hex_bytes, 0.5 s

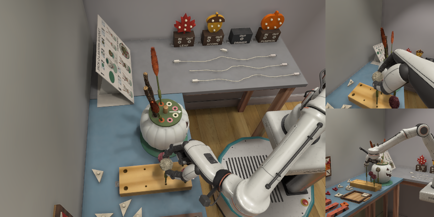R 42 810 356, -63 76 15, -17 -33 93, 18, tips 22 38 177, 22 91 178, 9 64 90, -14 60 80, -31 59 72. Base. Camera 1057, 2 81 59, 100 -3 0

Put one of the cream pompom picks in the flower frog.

7A9B1349374E8B98AAFB0800800800800800800800800800800800800800800800800800800
